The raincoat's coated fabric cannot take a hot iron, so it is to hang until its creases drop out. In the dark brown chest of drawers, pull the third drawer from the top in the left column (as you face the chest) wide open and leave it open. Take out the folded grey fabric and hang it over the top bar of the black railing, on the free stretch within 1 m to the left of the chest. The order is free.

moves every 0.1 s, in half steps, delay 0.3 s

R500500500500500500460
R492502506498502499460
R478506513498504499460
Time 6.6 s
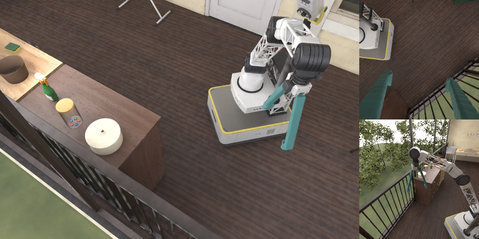C557 R604770417500600500520500402190e620727528

R458514527497510497500
R439524534493514496500
R423530547490518497500
R415536553488520495460
R413542555488522495460
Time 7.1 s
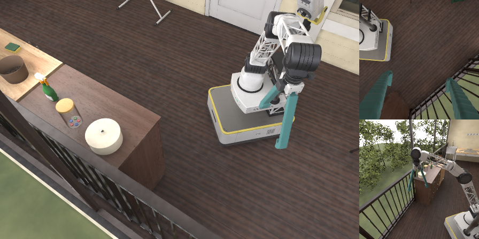C557 R598772420502600499515499401190e618724533

R415546556488524495460
R419550557490524497460
R421554558490522497460
R425556559489522498460
R429558561491524498460
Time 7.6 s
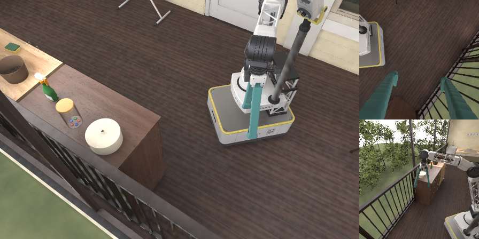C557 R574785435508599489493489401145e611711564

R432562560491524498460
R432568558491524498460
R439568561491524498461
R442574558491524498500
R446576559493524496500
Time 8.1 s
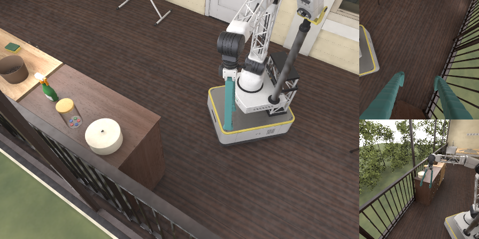C557 R557800449510597479474482405104e611706581

R448578561493524496500
R451580560493524496500
R455580561494524498500
R455582559494524498500
R456582560494524498500
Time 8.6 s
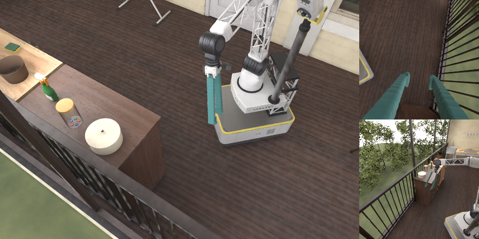C557 R543820465510594467453476415070e613702596

R455582561493524496500
R456584560493524496500
R452584559495524496500
R453582557495524496500
R452584556494524495500
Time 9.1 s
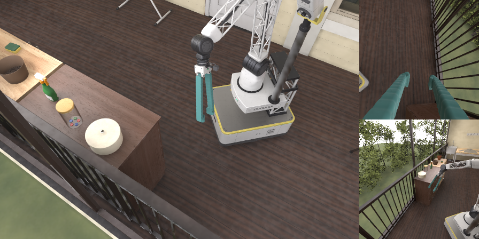C557 R531842481507590457435472429070e615701604

R450584555494524495500
R449584553495524496500
R447584552495524496500
R446584551494524495500
R444584550494524495500
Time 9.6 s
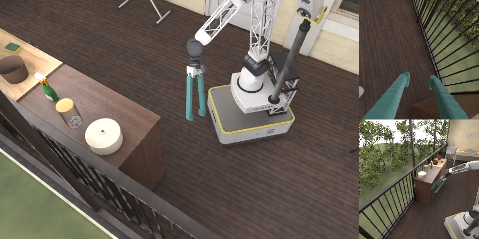C557 R518864496503586449420471447070e608702606

R443584548494526495500
R442584545494526495500
R439584543494524495500
R438584541493524496500
R435584542493526496500
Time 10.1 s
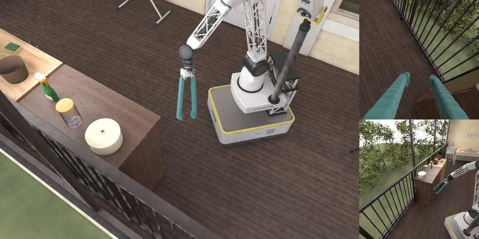C557 R504886509496581441409473469070e591706604

R434582540494526495500
R435582536494526495500
R433580535494526495500
R430580535494526495500
R430580532491526495500
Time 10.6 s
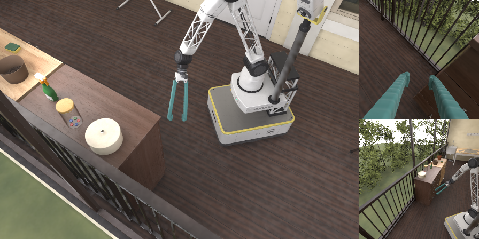C557 R487908520488576436403477491070e564715603

R427580530491526495500
R426580528493526496500
R425578525493526496500
R424578524491526495500
R422578523491526495500
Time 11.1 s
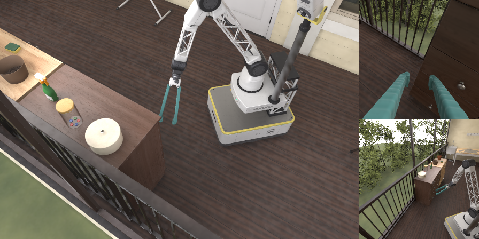C557 R469929529478572434402484514070e535730605

R421576521491526495500
R422576520491526495500
R421576519491526495500
R425572517493524496500
R429566515493522496500
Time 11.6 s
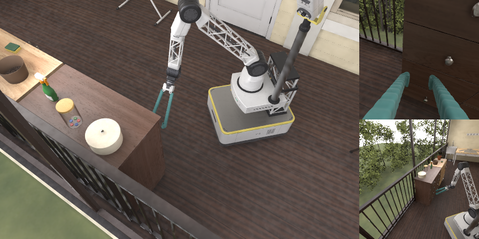C557 R448950535468568434407492536070e510751608

R443554511494520498500
R458540509496516499500
R476520506497510500500
hold
hold
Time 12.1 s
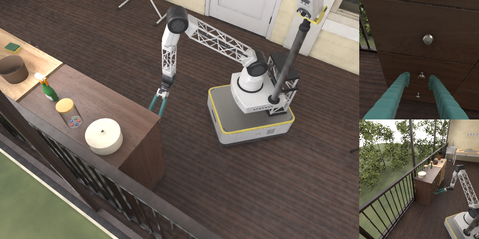C557 R431967539460565435415500553070e492771609

hold
hold
R495508490500500500485
R489518482
R482530472
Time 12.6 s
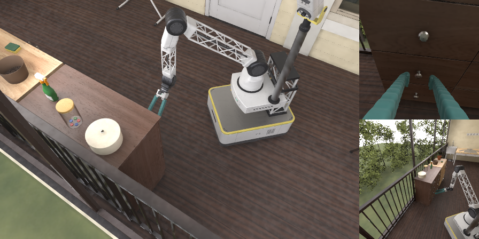C557 R429969540458564436417500555070e490774609

R480534465
R479538460
R479536463
R482532469
R486522477
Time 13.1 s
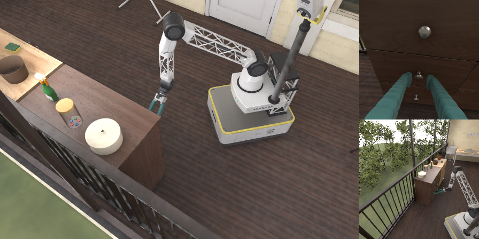C557 R425976533458564436416500555055e487779604

R494512489
hold
hold
R500498500500500500460
R500500500500500500460
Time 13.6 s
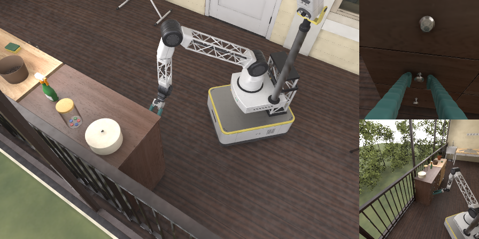C557 R421982527458564436417500555055e483787598

R500500500500500500460
hold
R500498500500500500460
R500498500500500500460
R499500502500500500465
hold
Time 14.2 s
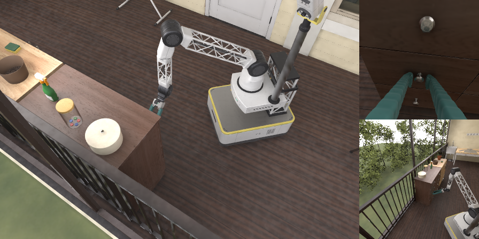C557 R421982527458564436417500555042e483787598

hold
R498500499
hold
hold
R502498507
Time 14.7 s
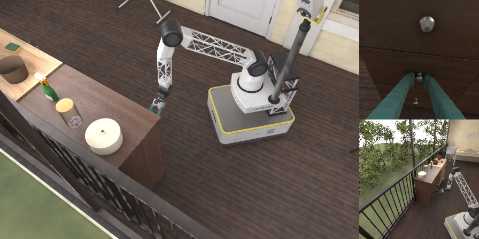C557 R422982527458564436417500555033e483787598

R508498518
R521498534
R535498554
R548498576
R555498590
R558498595
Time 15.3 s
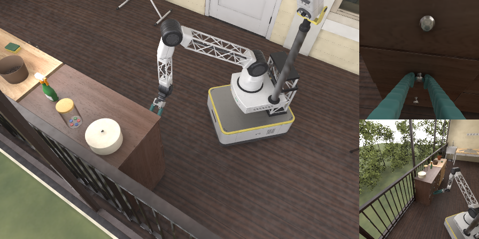C557 R423982530458564436417500555033e483787599

R560500596
R560500596
R560500596
R560500596
R561500595
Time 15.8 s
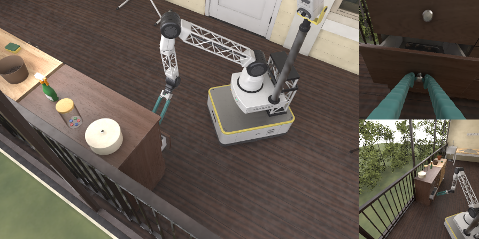C557 R437982551457563435416500555033e481786617

R561500595
R560500596
R560500596
R558500595
R556498588
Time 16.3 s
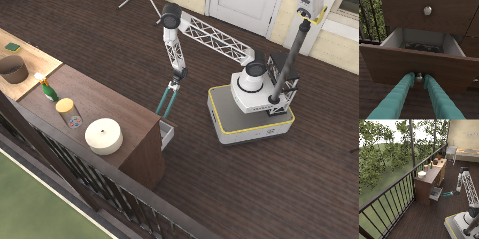C557 R452982573458563435416499554033e482787641

R548498579501502498500
R539498562
R529498549
R521498534
hold
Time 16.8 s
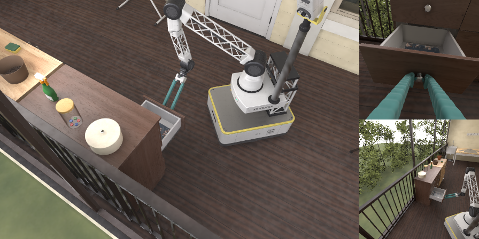C557 R465982593458563435416499554033e487789667

hold
hold
R500500500500500500500
hold
hold
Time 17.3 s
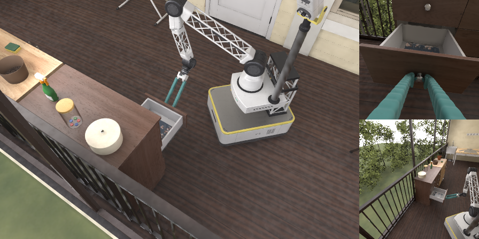C557 R468982597458564436416499555033e489788674

hold
R501500498
R500500497
hold
hold
R500500497500500500517
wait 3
R500500500
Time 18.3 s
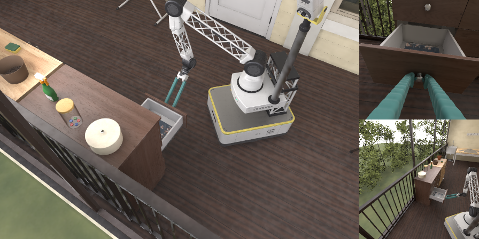C557 R468982597458564436416499555033e489788673

hold
R502500501
hold
R502496501500500500515
R507484514501500498500
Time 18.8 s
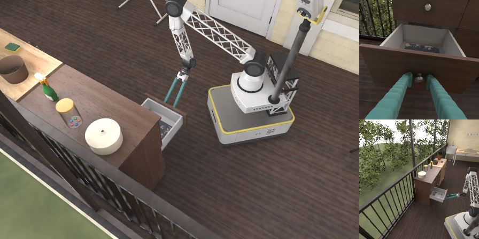C557 R468982597458564436416499554050e489788673

R513466525
R515440529503502497500
R514424523507500495500
R508422512511500494500
R505430504513500490500
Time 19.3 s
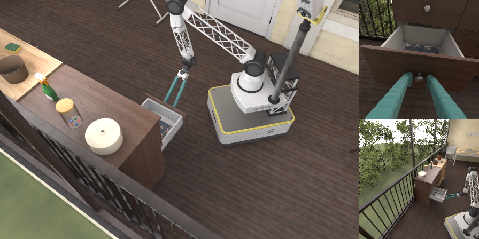C557 R469978600458564436416499555050e492784675

R501434498515500489500
R498434496515498489500
R495436490516498487500
R492436488518500489500
R486442480519500490500
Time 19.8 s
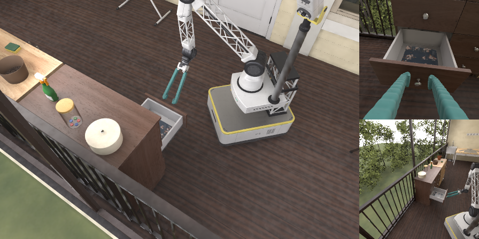C557 R471960603461572443417500556065e512755663

R481456467519500487500
R474466459519500487500
R471472457518500489500
R470480453515500492500
R467492450512500492500
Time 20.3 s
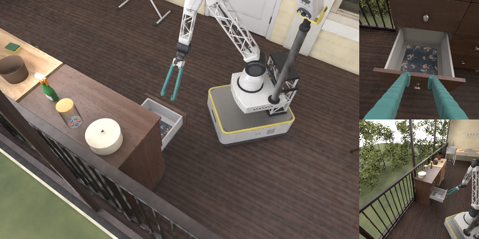C557 R468945598470584455416500555065e533732640

R466496447512502492500
R468498449512502492500
R469500450511500494500
R470504453509500492500
R470504453511500494500
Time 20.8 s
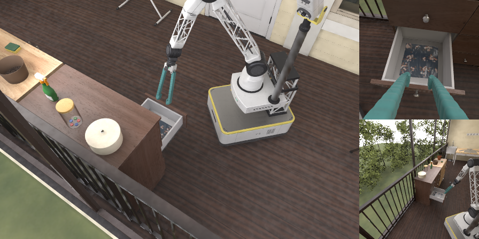C557 R460941586479592468416500555065e538727620

R468514451512500492500
R469528450512500492500
R468540451513502490500
R474556459515502492500
R479574469514500493500
